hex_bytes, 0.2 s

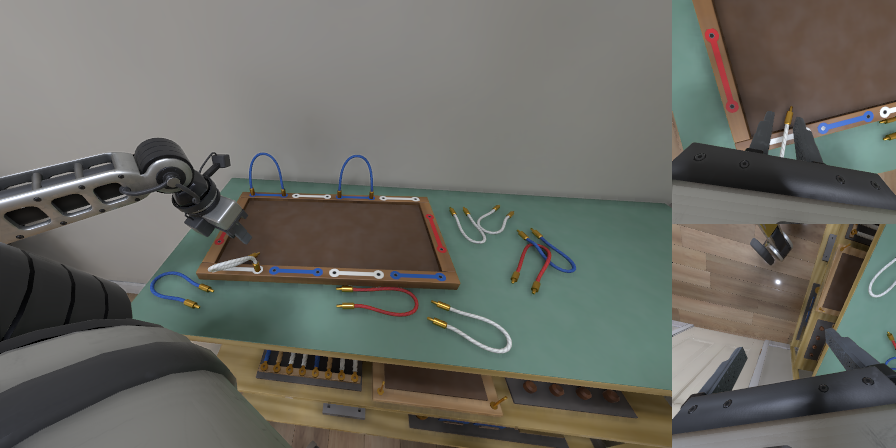R 387 246 -41, 0 100 0, -34 0 94, 110. L -206 368 384, 17 94 30, 88 -1 -48, 28. Base. Head 35 41. Camera 1300, 0 66 75, 100 0 0

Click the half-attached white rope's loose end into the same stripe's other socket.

8008008008008008000007F37EC7FF811884823BF4800800800800800
